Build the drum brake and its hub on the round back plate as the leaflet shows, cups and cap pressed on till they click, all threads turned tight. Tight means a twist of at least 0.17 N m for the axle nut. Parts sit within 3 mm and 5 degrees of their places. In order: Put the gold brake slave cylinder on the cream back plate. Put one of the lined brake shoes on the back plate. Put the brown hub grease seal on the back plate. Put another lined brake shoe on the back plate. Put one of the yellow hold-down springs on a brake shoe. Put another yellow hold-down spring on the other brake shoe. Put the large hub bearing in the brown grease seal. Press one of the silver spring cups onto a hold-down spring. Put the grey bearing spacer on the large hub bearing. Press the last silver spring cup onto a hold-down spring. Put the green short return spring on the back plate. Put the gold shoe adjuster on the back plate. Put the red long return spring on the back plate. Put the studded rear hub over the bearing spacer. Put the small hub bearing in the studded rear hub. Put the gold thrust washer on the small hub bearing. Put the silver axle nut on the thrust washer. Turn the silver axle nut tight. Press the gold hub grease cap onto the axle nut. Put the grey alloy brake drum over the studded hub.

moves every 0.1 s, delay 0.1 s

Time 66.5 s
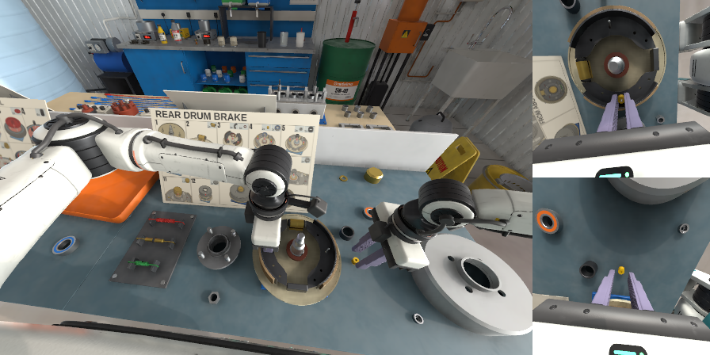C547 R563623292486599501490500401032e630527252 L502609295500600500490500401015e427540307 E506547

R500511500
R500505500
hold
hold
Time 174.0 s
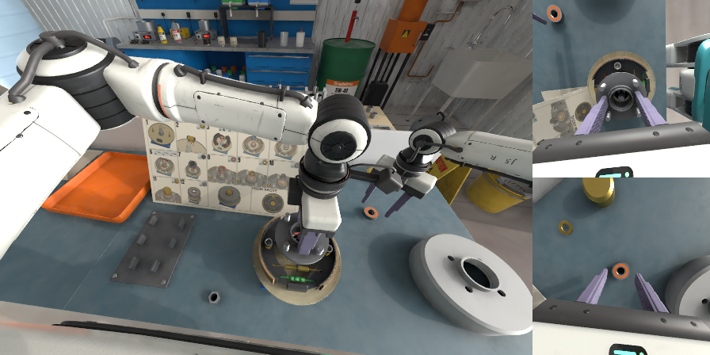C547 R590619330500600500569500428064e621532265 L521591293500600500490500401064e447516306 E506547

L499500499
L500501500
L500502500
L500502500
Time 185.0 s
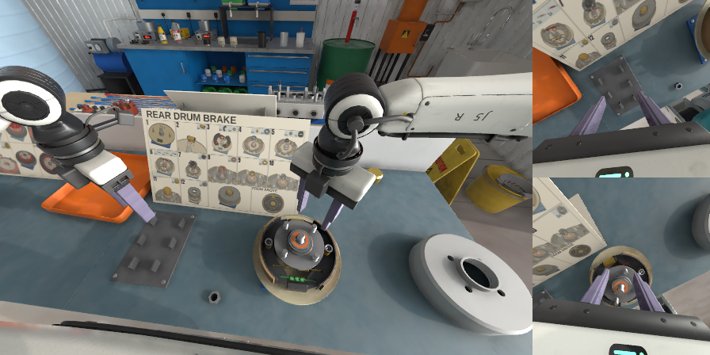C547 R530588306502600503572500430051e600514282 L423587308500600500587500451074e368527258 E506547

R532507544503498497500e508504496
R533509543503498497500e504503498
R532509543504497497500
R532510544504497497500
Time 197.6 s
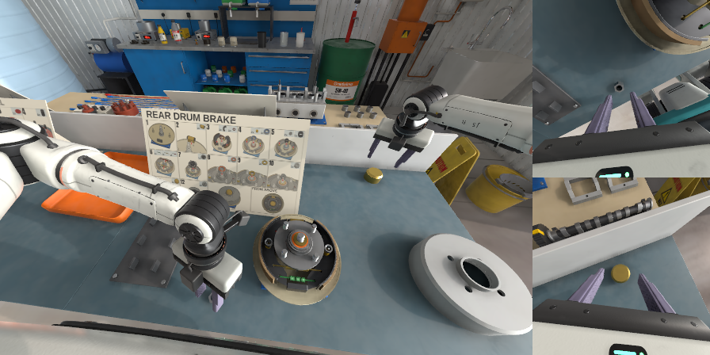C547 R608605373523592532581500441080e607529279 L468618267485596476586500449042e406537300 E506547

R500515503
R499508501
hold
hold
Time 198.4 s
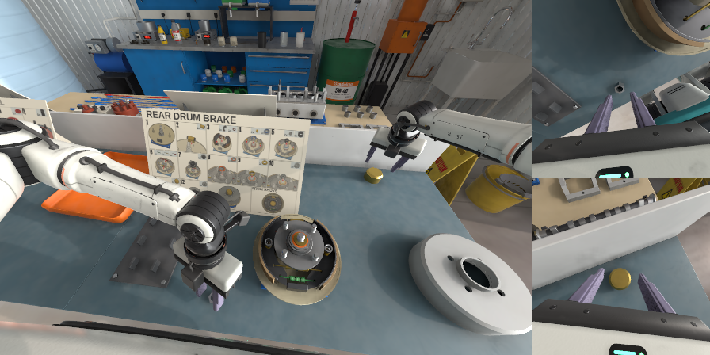C547 R610612375524591533581500442080e606533280 L468620268486596476586500449042e406537300 E506547

L500520502
L500517501500500499500
L500511500
L500505500
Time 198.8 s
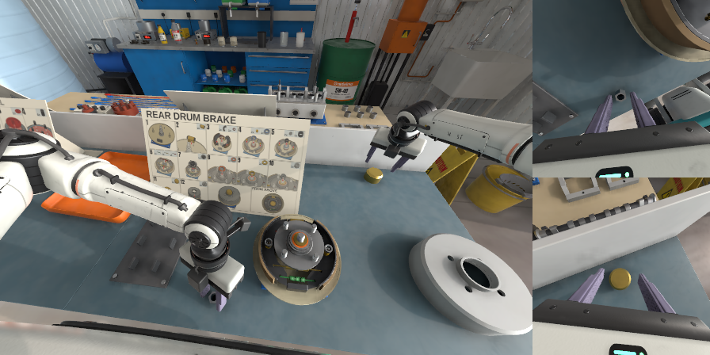C547 R610612375524591533581500442080e606533280 L468627269486596476586500449042e406542300 E506547

L500502501
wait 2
L500500500500500500460
L500500500500500500460
L500500500500500500460
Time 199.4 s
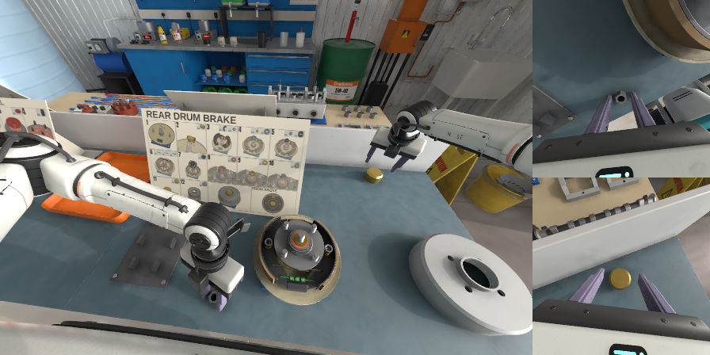C547 R610612375524591533581500441080e606533280 L468628269486596476586500449042e406543299 E506547

hold
L500500500500500500475
hold
L500499500
L500494500500499500500
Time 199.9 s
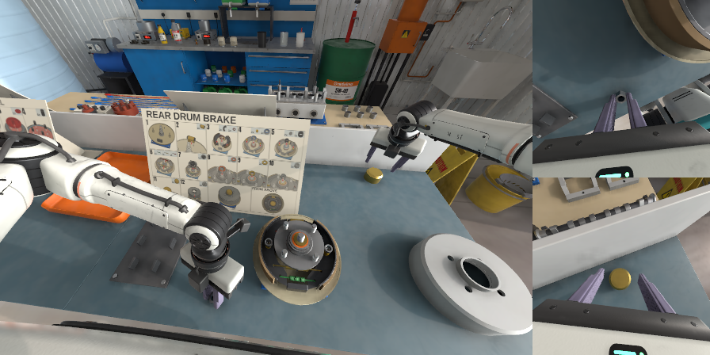C547 R610612375524591533581500441080e606533280 L468628269486596476586500449023e406543299 E506547

L500488500500498500500
L501482500500494500500
L503478500500489500500
L506473502500485500500e495484498
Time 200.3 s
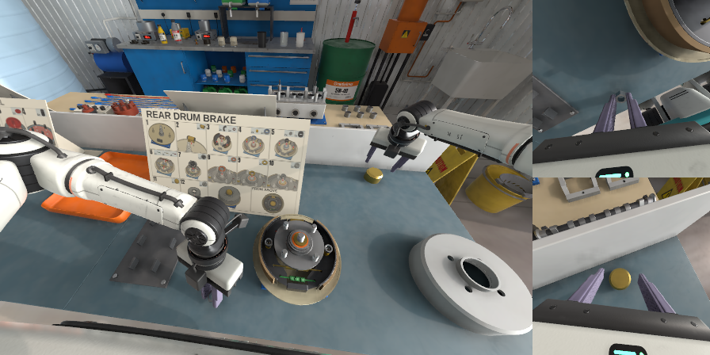C547 R610612375524591533581500441080e606533280 L468624269487596476588500453023e405540299 E506547

L509469503500483500500e496480499
Re500498500 L513468504499482500500
L515470505499482500500
L518472508500482500500
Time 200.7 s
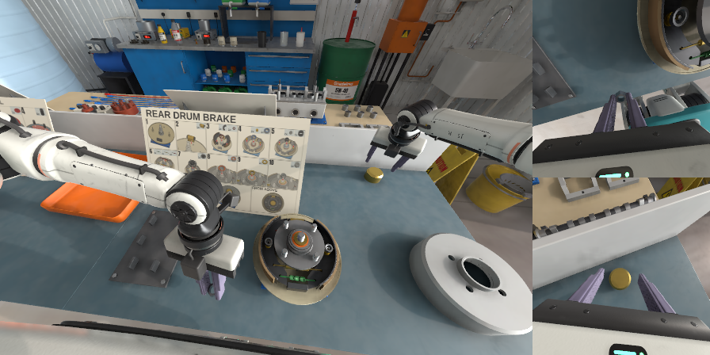C547 R610612375524591533581500441080e606533280 L472610270494596474597500476023e403532298 E506547

L521474509500482500500
L524476510500482500500
L526478511500482500500
L527481512500481500500
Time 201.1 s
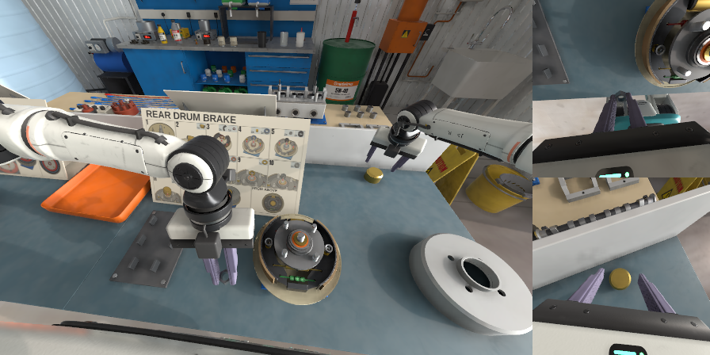C547 R610612375524591533581500441080e605533280 L481598274501596473600500504023e406526300 E506547

L528483513500481499500
L529484513500482499500
L530485513500482499500
L530486514500482500500
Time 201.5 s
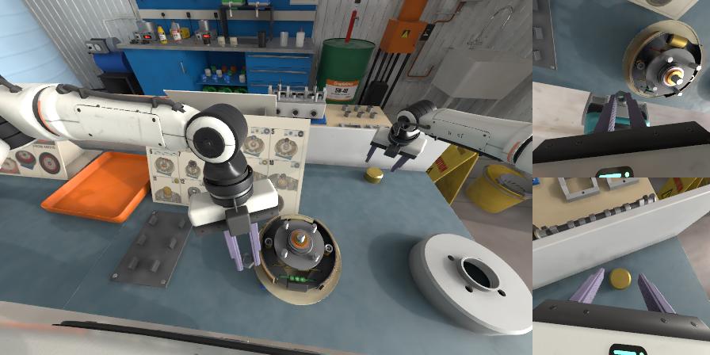C547 R610612375524591533581500441080e606533280 L493590279509596474595500532023e412522302 E506547

L530487514500482500500
L531489514500482499500
L531490515501482499500
L531492515501482500500
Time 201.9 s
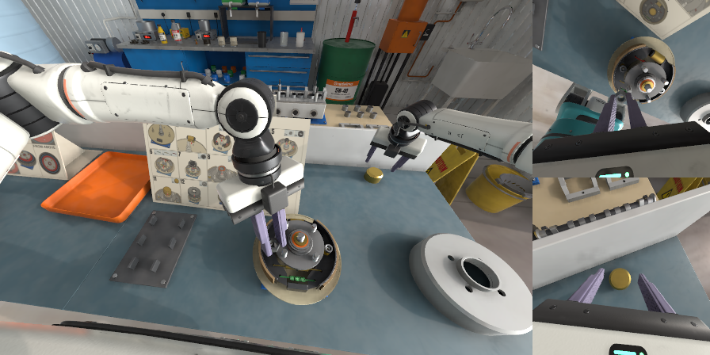C547 R610612375524591533581500441080e605533280 L506585285515596477583500556023e421518305 E506547

L531495515500482500500e521489502
L525502512500485499500e516495502
L518508509501488499500e511501502
L509511505501492499500e505503501
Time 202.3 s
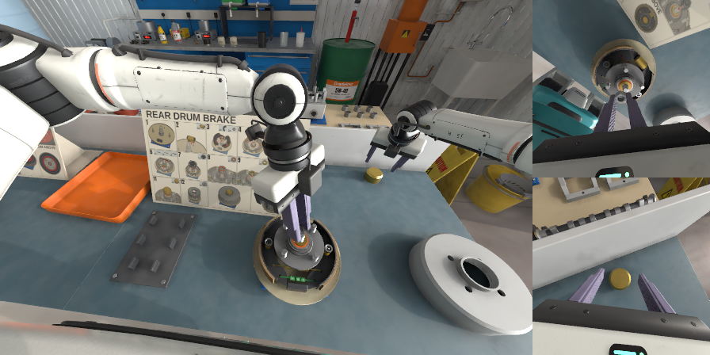C547 R610612375524591533581500441080e605533281 L519583292520596482565500576023e430515306 E506547

L503510502500496499500
L501506500
L500503500
hold
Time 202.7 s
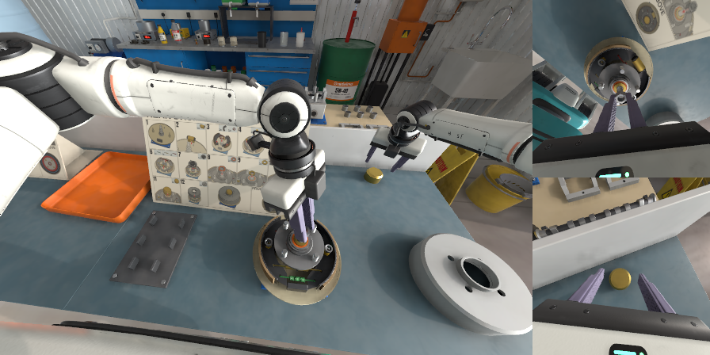C547 R610612375524591533581500442080e606533280 L522587293523596484559500581023e432517306 E506547

hold
hold
L499500500
L498501500
L498503500
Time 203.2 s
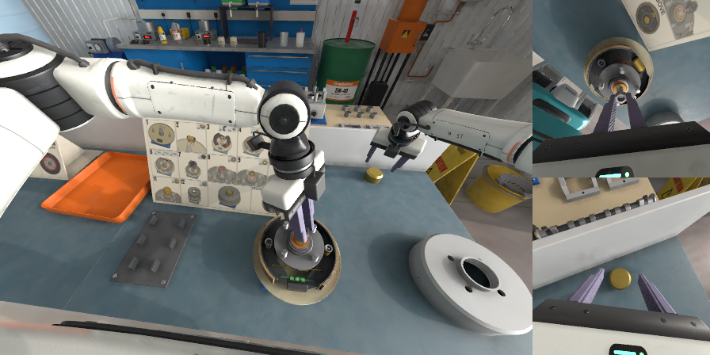C547 R610612375524591533581500441080e605533280 L522588293523596484559500581023e431517306 E506547

L499505499
L500505499
L500505500
L500505500
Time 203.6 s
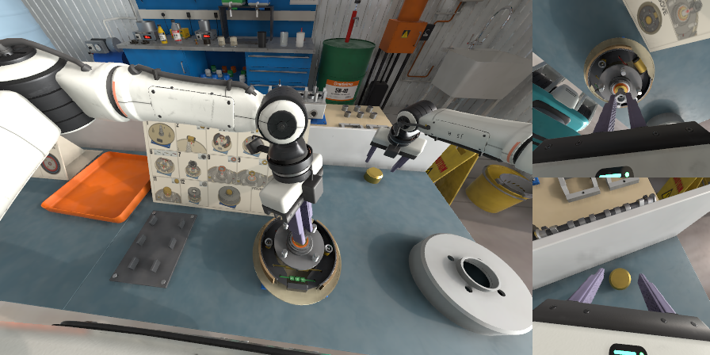C547 R610612375524591533581500441080e605533280 L521589293523596484559500581023e431518306 E506547

L500505500
L500505500
L500505500
L500505500
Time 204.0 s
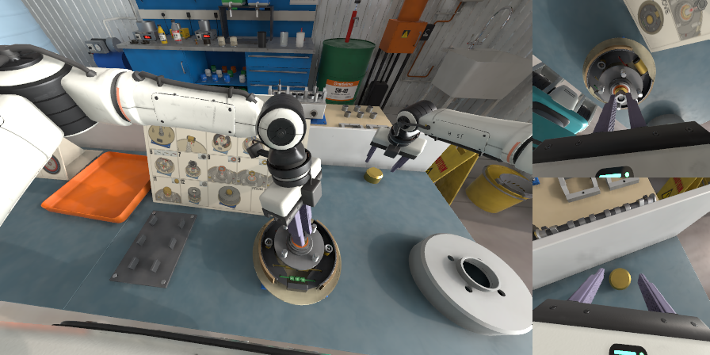C547 R610612375524591533581500441080e606533280 L521592293523596484559500581023e431519307 E506547

L500505500
L500505500
hold
L500500500
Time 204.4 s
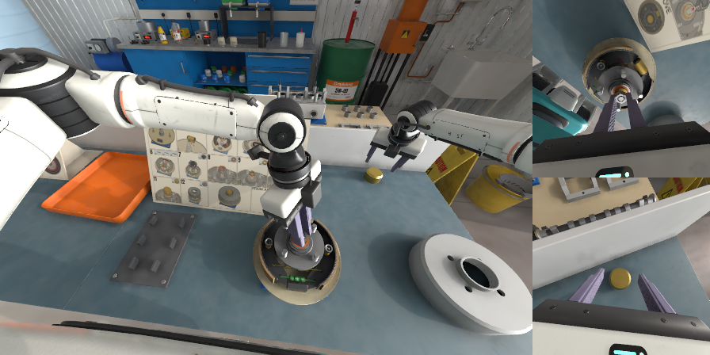C547 R610612375524591533581500441080e606533281 L521593293523596484559500581023e431520307 E506547

hold
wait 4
L500500500500500500517
hold
hold
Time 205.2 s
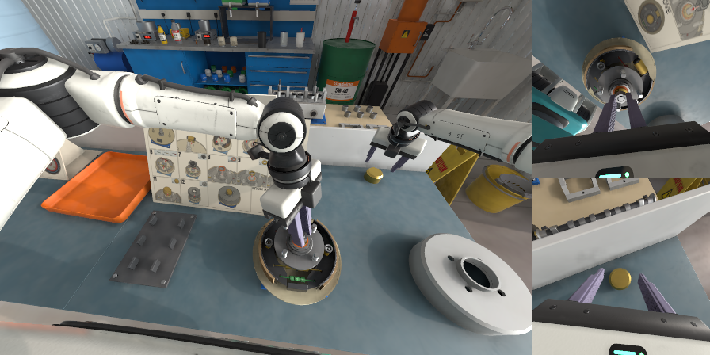C547 R610612375524591533581500442080e605533281 L521593293523596484559500581023e431520307 E506547

hold
hold
hold
hold
L500500500501500501500
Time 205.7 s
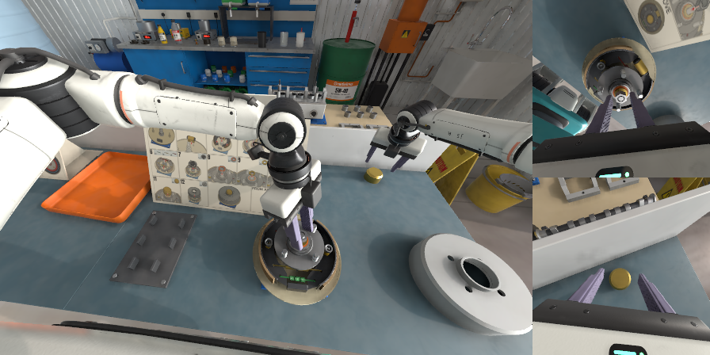C547 R610612375524591533581500441080e605533281 L521593293523596484559500581040e431520307 E506547

L499500500502499503500
L499501501503500505500
L499501502505500506500
L499500501506500508500
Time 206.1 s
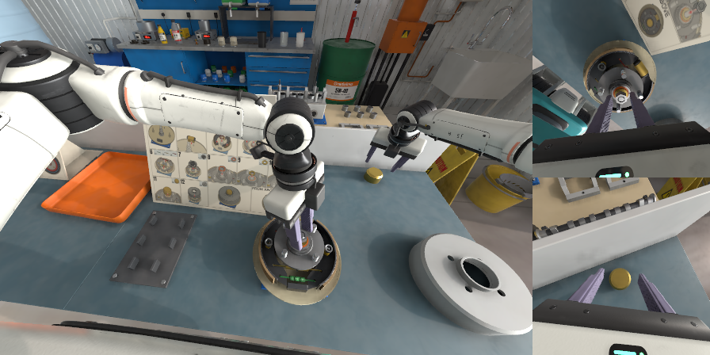C547 R610612375524591533581500441080e606533281 L521593293518598487559500581040e434518307 E506547

L499500501507500510500
L499501501507500509500
L499501501506500507500
L499501501504500505500
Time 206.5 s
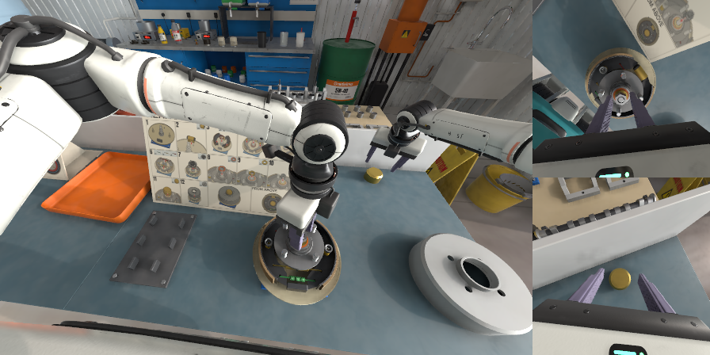C547 R610612375524591533581500441080e605533281 L520593294504600497559500581040e443513306 E506547

L500501500502500504500
L500500500
hold
hold
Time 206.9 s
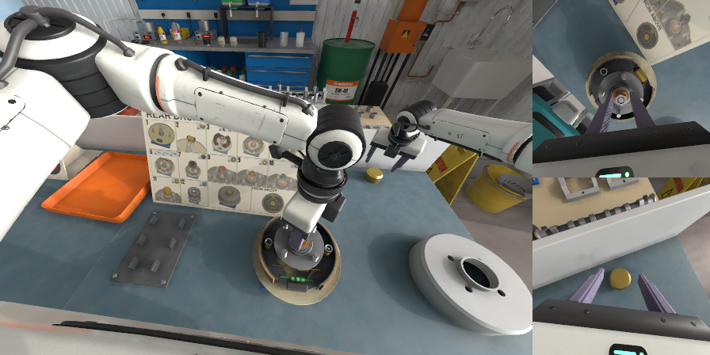C547 R610612375524591533581500441080e605533281 L520594294500600500559500581040e448511305 E506547

L500500500500500500460
hold
hold
hold
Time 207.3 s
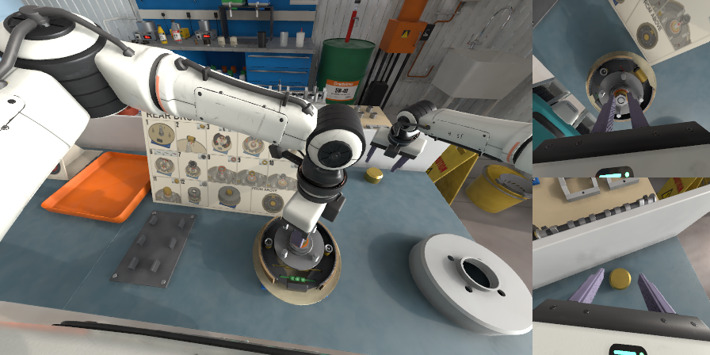C547 R610612375524591533581500442080e605533281 L520594294500600500559500581023e448511305 E506547

hold
hold
L500500500500522500500
L500500500500545500500e499507502
L500500500500553500500
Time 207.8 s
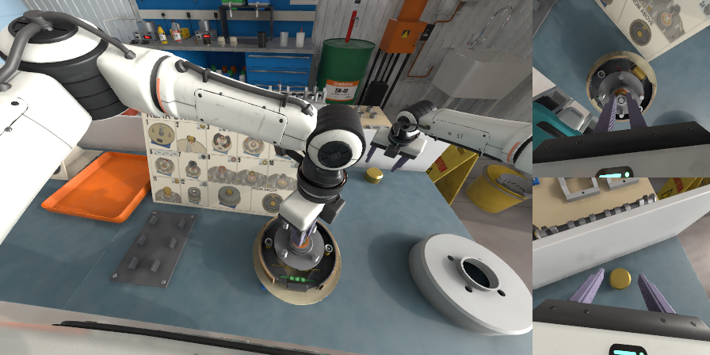C547 R610612375524591533581500441080e605533280 L520594294500600500576500565023e448512305 E506547

L500500500500553500500
L500500500500553500500e500505501
L500500500500553500500
L500500500500553500500
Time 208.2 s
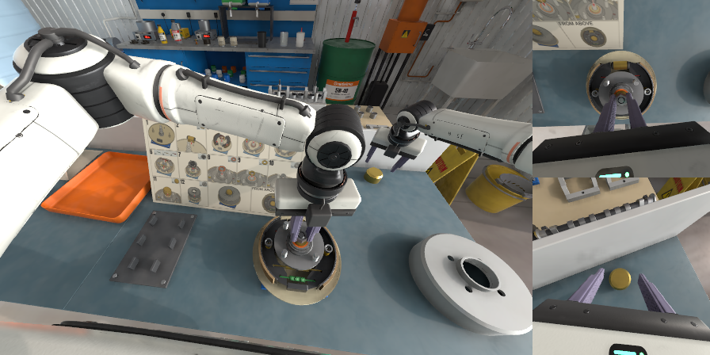C547 R610612375524591533581500441080e605533280 L521594294500600500600500490023e447515306 E506547

L500500500500553500500
L499500500500553500500e499505501
L499500500500553500500
L499500500500553501500
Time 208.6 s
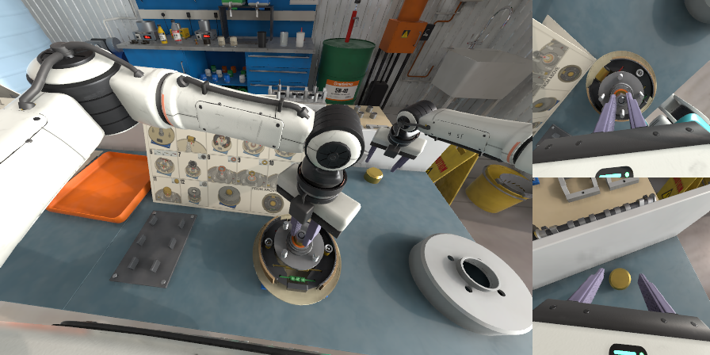C547 R610612375524591533581500441080e605533280 L521594294500600500562500421023e447518307 E506547

L499500500500553501500
L499500500499553500500e499505501
L499500500500553501500
L499500501500553501500
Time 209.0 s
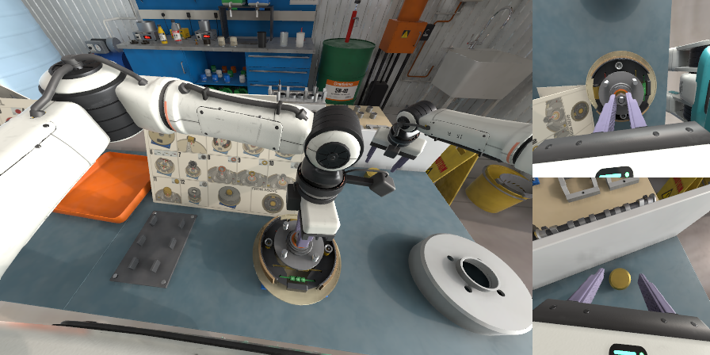C547 R610612375524591533581500441080e605533281 L521594293500600500486500401023e447522307 E506547

L499500501500553501500
L499500501500554501500e501502500
L499500501500554501500
L499500501500553501500
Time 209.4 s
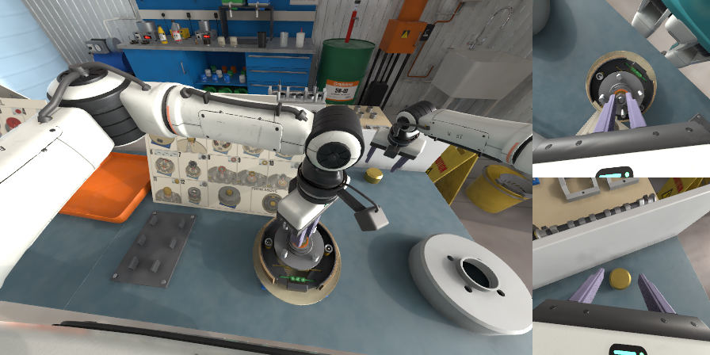C547 R610612375524591533581500442080e605533281 L521594293500600500418500443023e447523307 E506547

L499500501500553501500e502502500
L499500501500553501500
L499500502500553501500
L500500502500553501500e501501500
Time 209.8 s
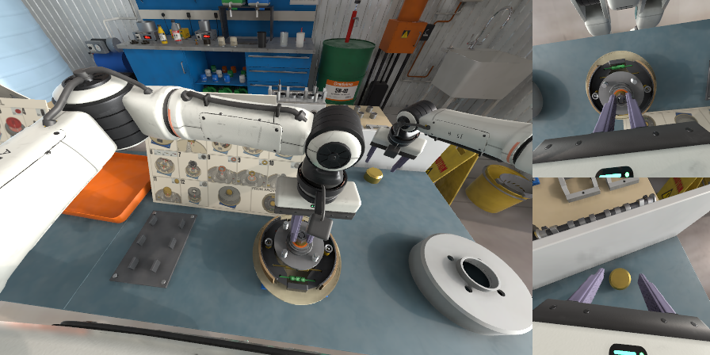C547 R610612375524591533581500442080e605533281 L520594293500600500402500519023e447525308 E506547

L500500502500553500500
L500500502500553500500
L500500501500553501500
L500500501500553500500e500500500
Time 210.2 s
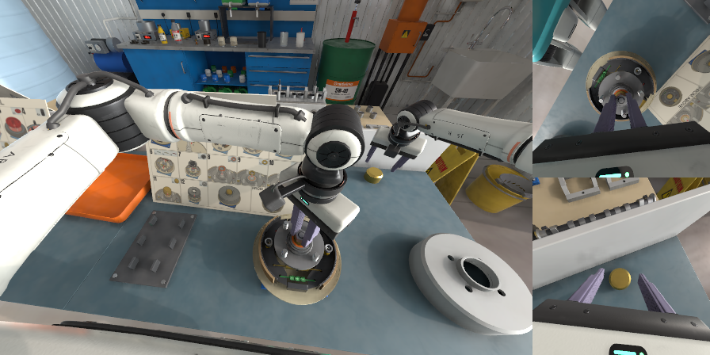C547 R610612375524591533581500441080e605533281 L520594293500600500446500584023e447526308 E506547

L500500501500550500500
L500500501500531500500
hold
hold
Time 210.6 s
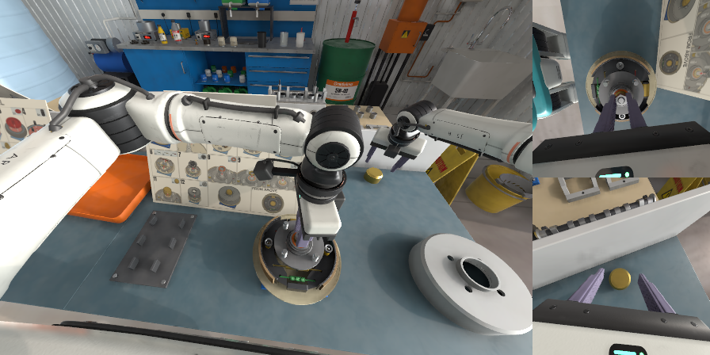C547 R610612375524591533581500441080e606533281 L520594294500600500501500600023e447527308 E506547

L500500501500500500500
hold
hold
L500500501500500500513
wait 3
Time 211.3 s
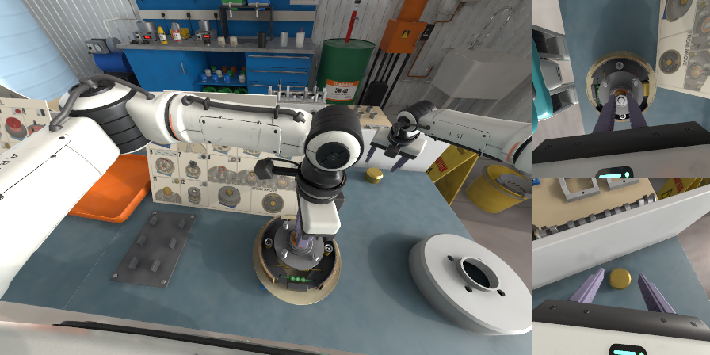C547 R610612375524591533581500442080e605533281 L520594294500600500502500600035e447527308 E506547

L501500500500496500500
L501500499500477500500
L500500499501457500500
L500500500500449500500e500496500
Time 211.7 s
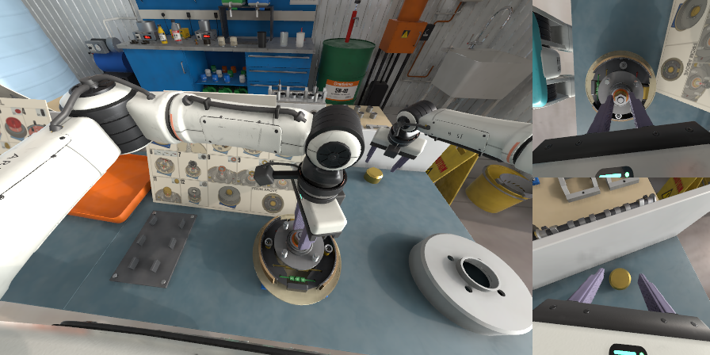C547 R610612375524591533581500441080e605533281 L520594294500600500478500597036e447527308 E506547

L500500500500448500500
L500500500500447500500
L500501499500447500500e502495499
L500500500500447500500
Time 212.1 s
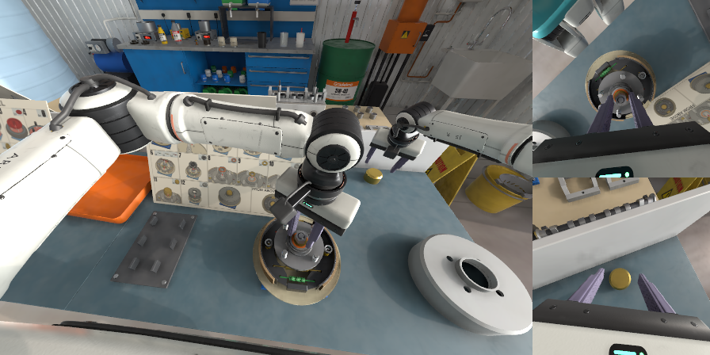C547 R610613375524591533581500442080e605533281 L520595294499600500415500552036e447527308 E506547

L499500500500447500500
L500499500500447500500
L500500500500447500500e502495499
L500500500500447500500
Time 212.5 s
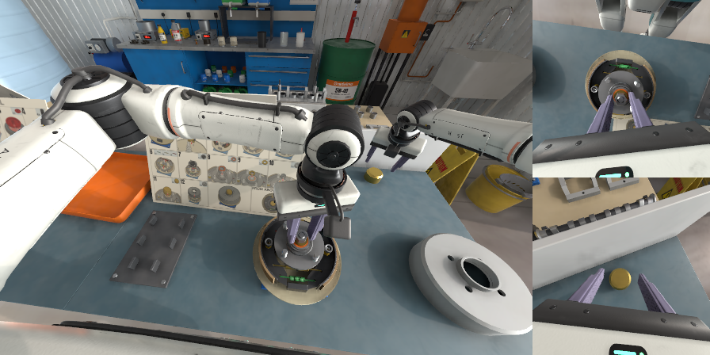C547 R610612375524591533581500442080e606533280 L520594294500600500403499474036e447525307 E506547

L500500500500447500500
L500500500500447500500
L500500500500447500500e502493499
L500500500500448501500
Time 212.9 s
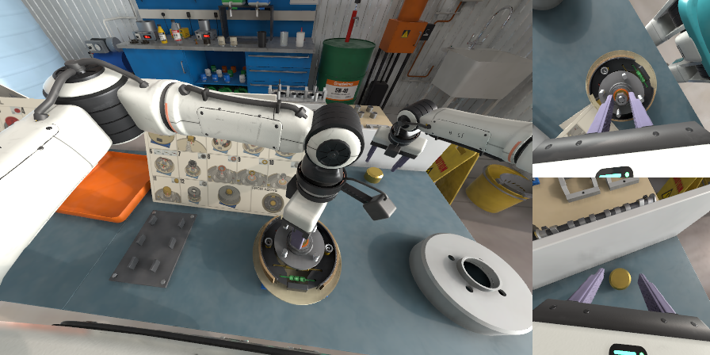C547 R610612375524591533581500441080e606532280 L520593294500600499452500412036e446523307 E506547

L500500499500448500500
L500500500500447500500
L500500501500447500500e500493499
L500500500500447500500
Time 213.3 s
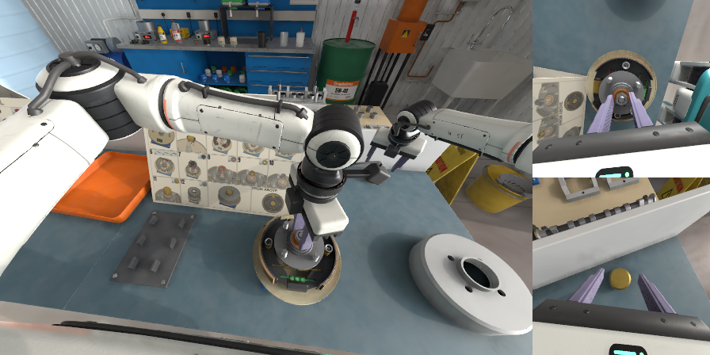C547 R610612375524591533581500441080e606533280 L521594294500600500530500404036e447521307 E506547

L500500499500447500500
L500500500500447500500
L500500500500447500500e499493499
L500500500500447500500
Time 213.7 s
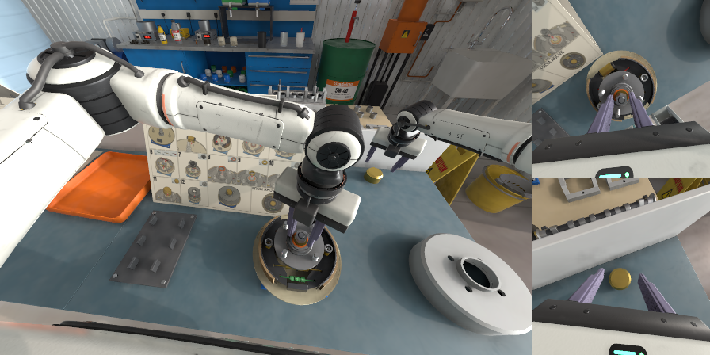C547 R610612375524591533581500441080e605533280 L520594294500600500589500455036e447518307 E506547

L500500500500447500500e500490498
L500500500500447500500
L500500500500451500500
L500500500500470500500
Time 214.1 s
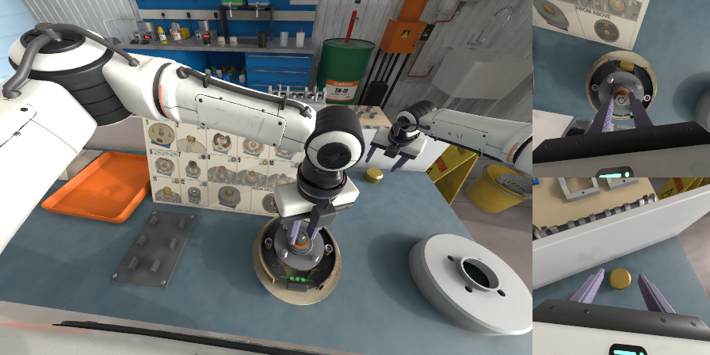C547 R610612375524591533581500441080e605533281 L520594294500600500594500533036e447514306 E506547

L500500500500490499500
hold
L500500500500500500464
hold
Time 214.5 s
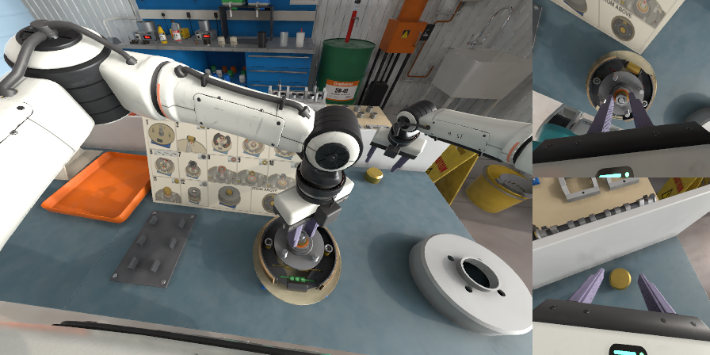C547 R610612375524591533581500442080e606533281 L520594294500600500587500549036e447514306 E506547

hold
hold
hold
hold
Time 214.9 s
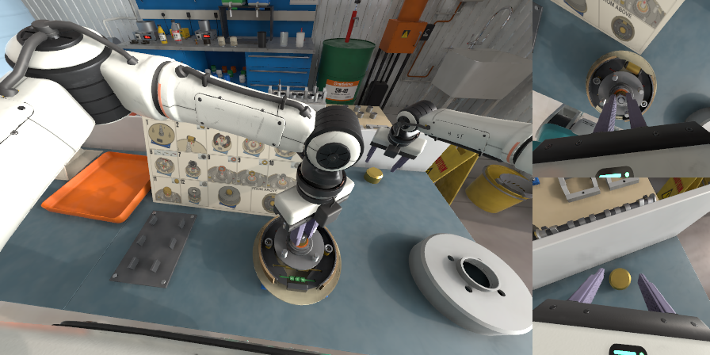C547 R610612375524591533581500441080e605533280 L520594294500600500587500549023e447514306 E506547

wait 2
L500500500500522500500
L500500500500545500500
L500500500500553500500e499504501
L500500500500553500500
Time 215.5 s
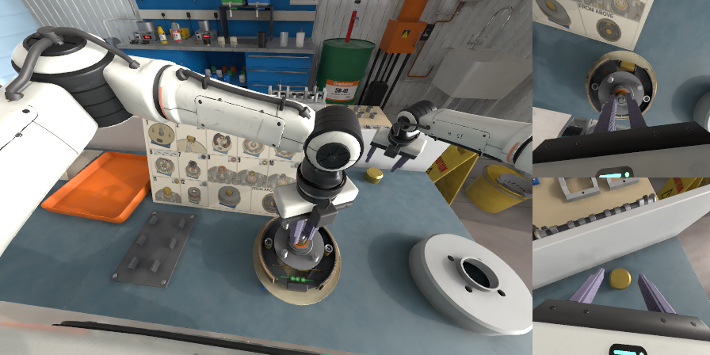C547 R610612375524591533581500441080e605533280 L520594294500600500598500518023e447516306 E506547

L500500500500553500500
L500500500500553500500
L500500500500553500500
L499500500500553500500e498504501
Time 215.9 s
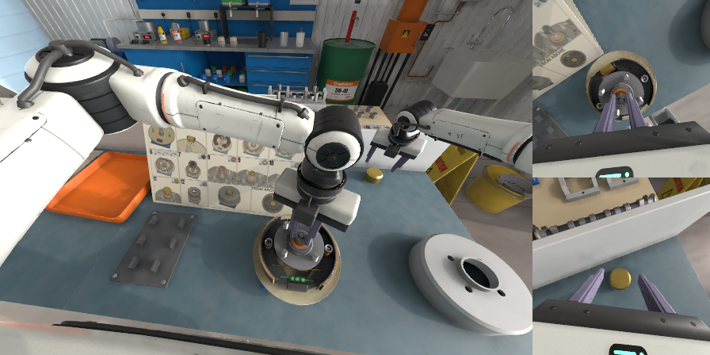C547 R610612375524591533581500441080e605533280 L521594294500600500581500441023e447518307 E506547

L499500500500553500500
L499500500500553500500
L499500500500553500500
L499500501500553500500e500501500
